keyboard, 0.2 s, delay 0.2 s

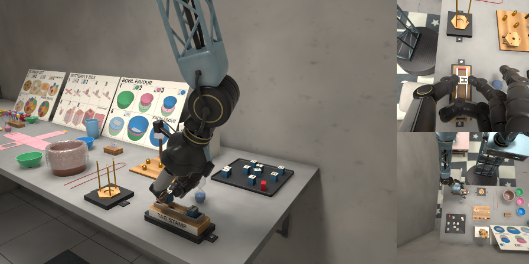R -73 339 645, -37 86 35, 59 -7 80, 17, tips 0 -20 177, 30 91 178, 0 20 179, -30 -25 119. Base. Camera 423, 0 29 96, 100 1 0

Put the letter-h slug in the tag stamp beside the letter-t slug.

> d1 f1 s1 k1 j1 x15
